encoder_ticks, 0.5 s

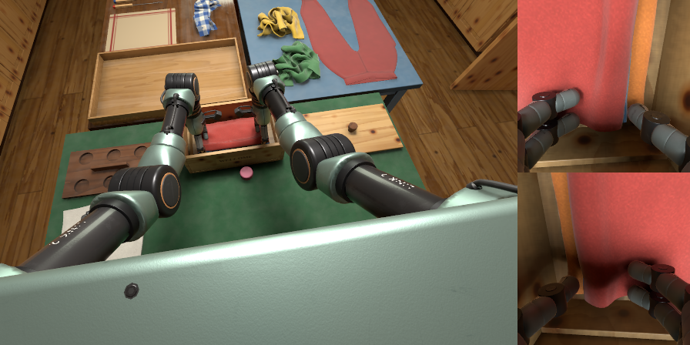R joints 41 -15 40 -10 -89 10, 574 -92 61, -12 0 -99, 99 1 -12, 42, tips 0 -30 146, 12 29 147, -12 28 146. L joints 39 -13 45 -8 -91 9, 571 114 59, -12 0 -99, -99 -1 12, 41, tips 0 30 145, 12 -28 146, -12 -28 146. Torso joints 807. Base. Camera 115 -9 769, 41 -6 -91, -15 -99 0
2517,1883,2503,1938,1036,2167,42,0,-30,146,12,29,147,-12,28,146,2489,1906,2556,1952,1014,2156,41,0,30,145,12,-28,146,-12,-28,146,807,0,0,2048

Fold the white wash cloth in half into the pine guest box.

2514,1875,2588,1927,977,2158,42,0,-30,145,12,29,147,-12,30,147,2495,1898,2627,1940,958,2150,41,0,30,145,12,-29,146,-12,-29,146,807,0,0,2048
